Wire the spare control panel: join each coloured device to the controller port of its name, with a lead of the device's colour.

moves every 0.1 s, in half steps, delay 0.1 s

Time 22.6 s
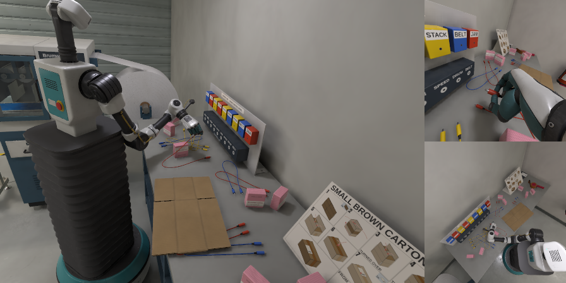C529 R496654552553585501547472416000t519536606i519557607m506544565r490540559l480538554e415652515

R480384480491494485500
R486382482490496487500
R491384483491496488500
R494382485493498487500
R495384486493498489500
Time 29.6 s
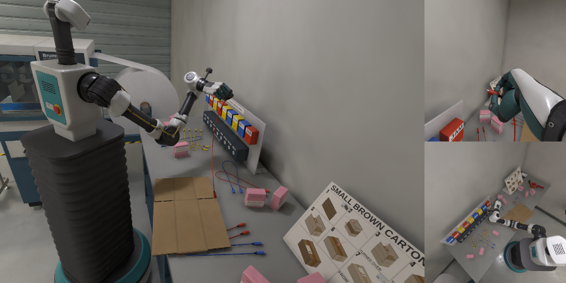C529 R530590520578562487533443425000t519536606i519557607m506544565r490540559l480538554e455634499

R461578569527496514500
R458578566526498515500
R455580564526498515500
R453580560528498517500
R454582558528498517500
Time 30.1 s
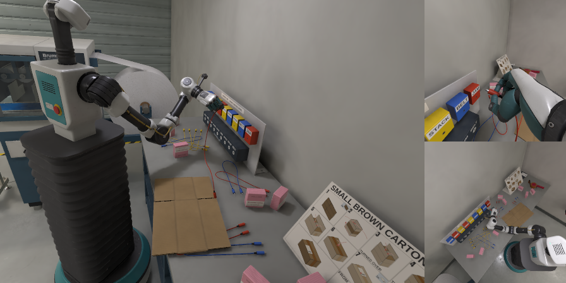C529 R521611538570572505541466415000t519536606i519557607m506544565r490540559l480538554e441639510

R457580558528498517500
R460584560528500519500
R466584562528500519500
R475586561528502522500
R482588562530502523500
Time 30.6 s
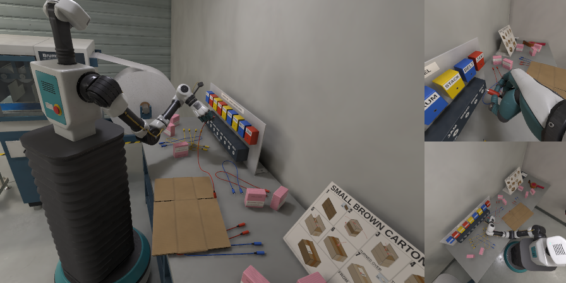C529 R510634554558578524544495411000t519536606i519557607m506544565r490540559l480538554e429642515

R492588562531502525500
R501590564531502525500
R512590563533504526500
R517588559535504530500
R522586556538504532500
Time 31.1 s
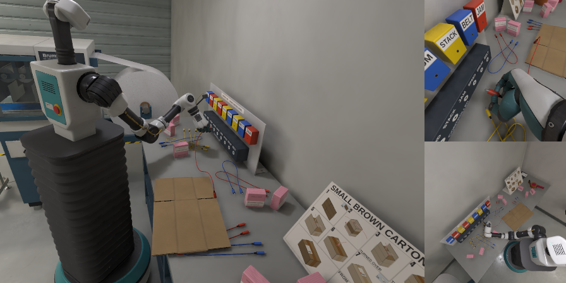C529 R509658572542579544539528412000t519536606i519557607m506544565r490540559l480538554e428641517

R527580549540506534500
R528560535538506532500
R531536522535506527500
R527516511528504522500
R519506505520502516500
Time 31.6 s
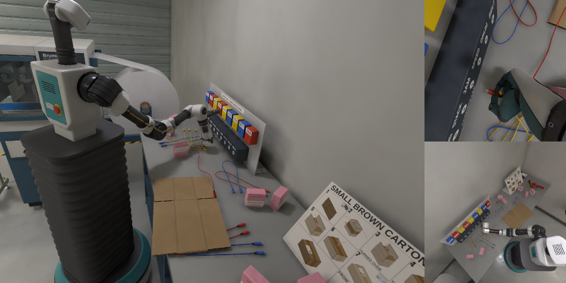C529 R515677584524570567522563426000t519536606i519557607m506544565r490540559l480538554e439636517

R509500502511502509500
hold
hold
hold
hold
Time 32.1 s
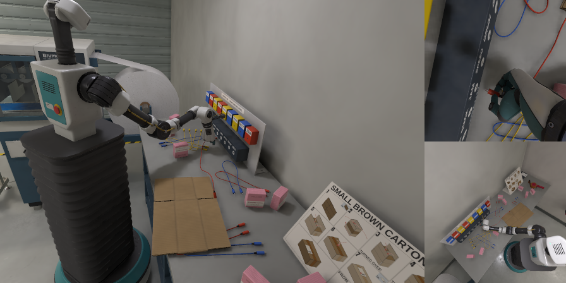C529 R518678585519565573515572432000t519536606i519557607m506544565r490540559l480538554e443634515

hold
R498494496
hold
hold
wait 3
R503498502501496498500
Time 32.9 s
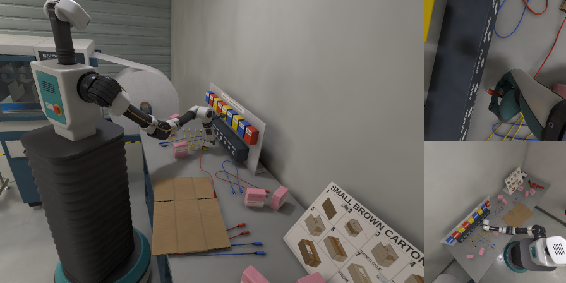C529 R518678585519565573515572432000t519536606i519557607m506544565r490540559l480538554e443634515

R509498505501494498500
R513498505501494498500
R513498505501494498500
R512498504
R509496505
